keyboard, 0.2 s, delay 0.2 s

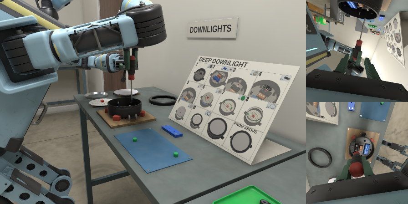R -91 111 926, -1 100 1, -63 0 -78, 29. L -114 130 1035, 18 0 -98, 98 0 18, 46. Base. Camera 335, 0 28 96, 100 -1 0

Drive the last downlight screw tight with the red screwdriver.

R> d1 f1 s2 q14 x28
